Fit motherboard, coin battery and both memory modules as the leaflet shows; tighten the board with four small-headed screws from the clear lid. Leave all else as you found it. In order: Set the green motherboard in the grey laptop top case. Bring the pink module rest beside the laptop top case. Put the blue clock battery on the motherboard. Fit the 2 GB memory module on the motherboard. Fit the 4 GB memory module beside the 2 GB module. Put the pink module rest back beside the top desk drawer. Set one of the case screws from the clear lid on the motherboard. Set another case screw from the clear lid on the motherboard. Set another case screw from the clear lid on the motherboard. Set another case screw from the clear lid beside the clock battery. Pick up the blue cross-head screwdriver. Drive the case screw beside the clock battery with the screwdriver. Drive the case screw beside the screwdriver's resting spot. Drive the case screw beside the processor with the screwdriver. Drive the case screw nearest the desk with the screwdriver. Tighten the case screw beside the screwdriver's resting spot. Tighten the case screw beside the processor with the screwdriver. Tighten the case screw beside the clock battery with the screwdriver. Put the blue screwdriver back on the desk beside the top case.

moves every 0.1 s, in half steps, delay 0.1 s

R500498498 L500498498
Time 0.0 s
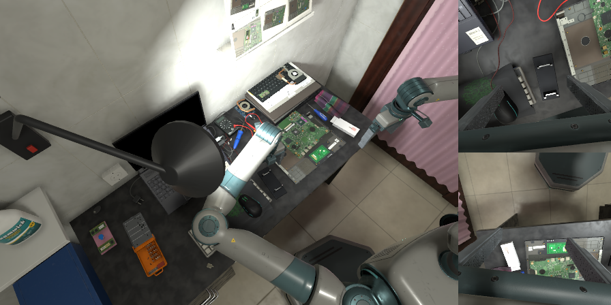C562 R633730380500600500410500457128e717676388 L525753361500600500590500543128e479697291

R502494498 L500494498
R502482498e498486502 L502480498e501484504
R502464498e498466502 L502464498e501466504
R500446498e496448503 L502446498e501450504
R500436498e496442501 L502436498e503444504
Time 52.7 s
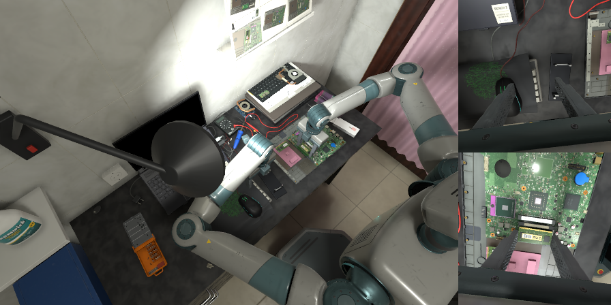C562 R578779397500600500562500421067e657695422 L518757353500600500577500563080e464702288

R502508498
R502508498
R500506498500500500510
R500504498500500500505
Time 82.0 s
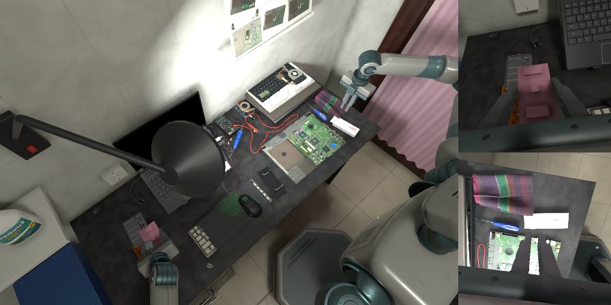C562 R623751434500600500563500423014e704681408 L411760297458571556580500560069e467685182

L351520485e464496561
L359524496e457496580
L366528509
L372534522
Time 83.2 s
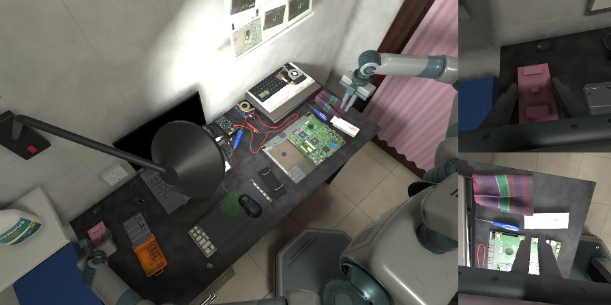C562 R622751434500600500563500423014e704681408 L352779303457571556580500560069e453702228

hold
hold
hold
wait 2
L504496501
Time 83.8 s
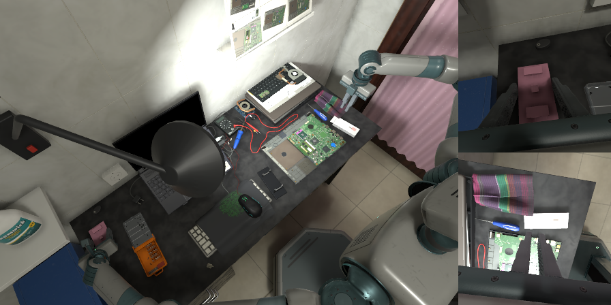C562 R623751434500600500563500423014e704681408 L352780304457571556580500560069e453704230

L506496501
hold
L504496499
hold
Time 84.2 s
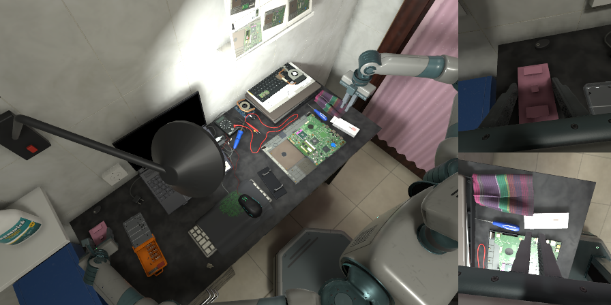C562 R623751434500600500563500423014e704681408 L352780304457571556580500560069e453704229

hold
L502498500
L502500500
L504502499
L504504499500502500500
L502504500
L502504500502500500513
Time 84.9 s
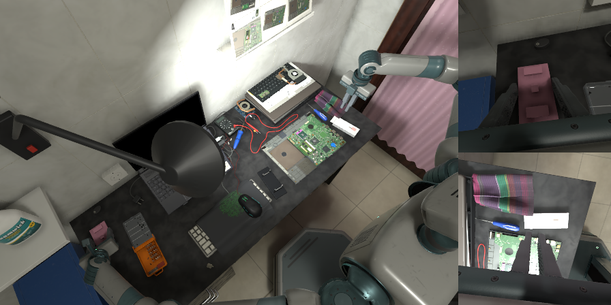C562 R623751434500600500563500423014e704681408 L352781304458571556580500560069e453704230

hold
L504498499500500500500
hold
hold
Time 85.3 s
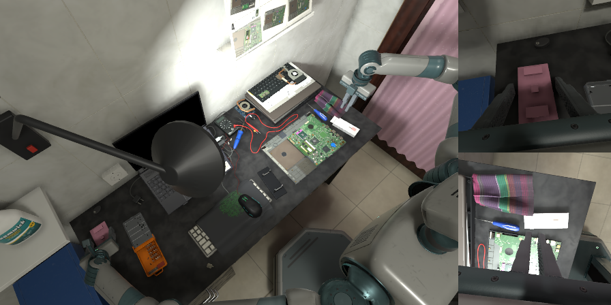C562 R623751434500600500563500423014e704681408 L352782304458571557580500560082e453705230

L502498500
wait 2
L504488497
L509478492
L518460489498500498500e497456468
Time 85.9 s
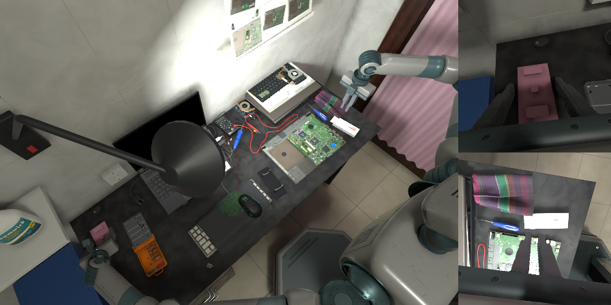C562 R623751434500600500563500423014e704681408 L353782304458571557580500560082e453705230

L534450488493498495512
L564452497485498486500
L590466505474496478520
L606480512465496472500
